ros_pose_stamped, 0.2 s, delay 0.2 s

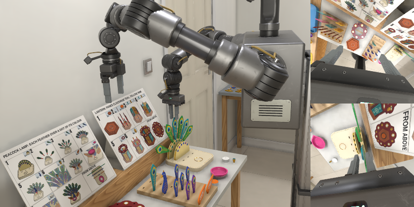R 488 -397 980, 1 1 -100, 94 -35 0, 20. L 584 112 1245, 0 0 -100, 0 -100 0, 110. Base. Camera 100 1225 1571, 27 -92 -29, -96 -27 -6
right_pose: {position: {x: 0.4880, y: -0.3975, z: 0.9804}, orientation: {x: -0.822, y: -0.570, z: -0.007, w: 0.003}}
right_gripper: {position: 0.0200}
left_pose: {position: {x: 0.5844, y: 0.1125, z: 1.2447}, orientation: {x: -1.000, y: 0.000, z: 0.001, w: 0.000}}
left_gripper: {position: 0.1100}
base: {forward: 0.0000, left: 0.0000, turn_left: 0.000}

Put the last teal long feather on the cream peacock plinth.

right_pose: {position: {x: 0.4911, y: -0.3142, z: 0.9923}, orientation: {x: -0.814, y: -0.579, z: -0.041, w: 0.033}}
left_pose: {position: {x: 0.5842, y: 0.1130, z: 1.2448}, orientation: {x: -1.000, y: 0.000, z: 0.000, w: 0.000}}
